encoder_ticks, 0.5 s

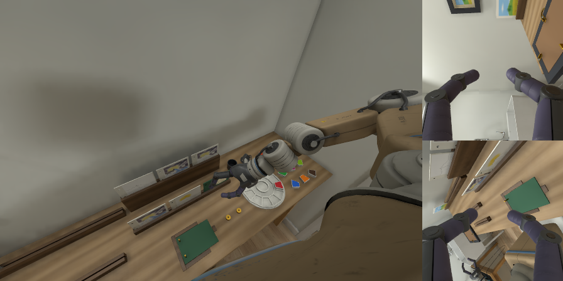R joints 74 75 -106 138 -26 -18 -95, 296 -207 252, 34 58 -74, -57 -50 -65, 40, tips 0 -28 146, 0 28 147. L joints -50 13 9 55 65 59 79, 40 567 173, 91 42 0, 0 0 -100, 36, tips 0 27 146, 0 -26 146. Torso joints 687. Base. Head -31 43. Camera 81 -47 741, 62 -38 -69, -52 -85 0
2890,2905,842,3616,1753,1840,972,40,0,-28,146,0,28,147,1483,2194,2149,2676,2793,2721,2949,36,0,27,146,0,-26,146,687,0,0,2048,1690,2542

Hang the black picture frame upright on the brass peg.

2891,2903,842,3616,1751,1838,974,40,0,-28,146,0,28,147,1483,2194,2150,2675,2792,2722,2949,36,0,27,146,0,-26,146,687,-5,-20,2030,1691,2543
